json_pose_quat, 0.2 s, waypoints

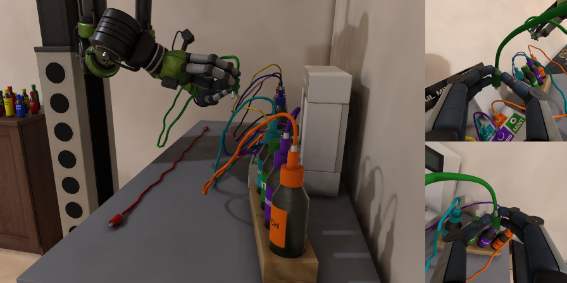R 432 -400 322, 98 -8 -20, 4 -83 56, 11, tips 0 -15 145, 12 11 146, -12 13 147. L 409 -124 271, 66 -70 26, -51 -68 -52, 11, tips 0 15 145, 12 -12 146, -12 -13 147. Base. Camera 483 -1061 396, -13 95 -29, 99 13 0
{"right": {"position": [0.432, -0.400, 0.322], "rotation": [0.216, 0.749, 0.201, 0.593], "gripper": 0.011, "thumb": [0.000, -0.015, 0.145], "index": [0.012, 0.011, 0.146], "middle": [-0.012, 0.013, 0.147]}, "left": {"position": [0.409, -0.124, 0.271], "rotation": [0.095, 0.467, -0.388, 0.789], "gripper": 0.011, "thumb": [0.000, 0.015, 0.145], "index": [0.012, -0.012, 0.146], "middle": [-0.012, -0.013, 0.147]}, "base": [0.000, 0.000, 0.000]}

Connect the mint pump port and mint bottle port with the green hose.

{"right": {"position": [0.466, -0.390, 0.321], "rotation": [0.185, 0.743, 0.123, 0.631], "gripper": 0.000, "thumb": [0.000, -0.005, 0.141], "index": [0.012, 0.004, 0.144], "middle": [-0.012, 0.004, 0.144]}, "left": {"position": [0.442, -0.148, 0.243], "rotation": [0.094, 0.548, -0.302, 0.774], "gripper": 0.000, "thumb": [0.000, 0.005, 0.141], "index": [0.012, -0.004, 0.143], "middle": [-0.012, -0.004, 0.143]}}
